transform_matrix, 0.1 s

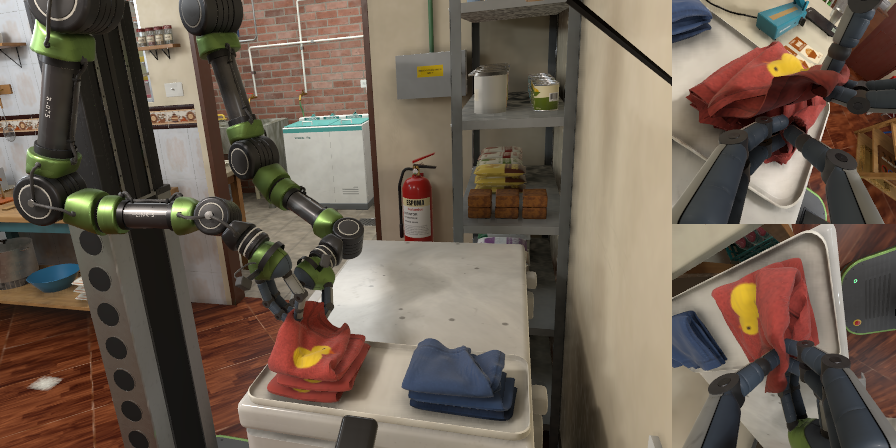R 401 -186 129, 28 9 -96, -94 22 -25, 0, tips 0 -10 146, 12 5 148, -12 6 147. L 411 -130 76, 15 -77 -62, -86 -41 31, 0, tips 0 8 146, 12 -4 147, -12 -3 148. Base. Camera 808 -1018 598, -32 90 -30, 95 31 -9
right matrix: -0.186 -0.943 0.277 0.401 -0.972 0.218 0.087 -0.186 -0.143 -0.253 -0.957 0.129; gripper: 0.000; thumb: 0.000 -0.010 0.146; index: 0.012 0.005 0.148; middle: -0.012 0.006 0.147
left matrix: 0.492 -0.858 0.146 0.411 -0.484 -0.409 -0.773 -0.130 0.723 0.310 -0.617 0.076; gripper: 0.000; thumb: 0.000 0.008 0.146; index: 0.012 -0.004 0.147; middle: -0.012 -0.003 0.148
base: 0.000 0.000 0.000

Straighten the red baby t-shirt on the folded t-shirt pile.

right matrix: -0.187 -0.942 0.278 0.401 -0.972 0.218 0.087 -0.186 -0.142 -0.254 -0.957 0.129; thumb: 0.000 0.003 0.141; index: 0.012 -0.005 0.143; middle: -0.012 -0.002 0.143
left matrix: 0.552 -0.821 0.146 0.413 -0.451 -0.441 -0.776 -0.124 0.701 0.362 -0.614 0.076; thumb: 0.000 -0.003 0.141; index: 0.012 0.005 0.143; middle: -0.012 0.007 0.143
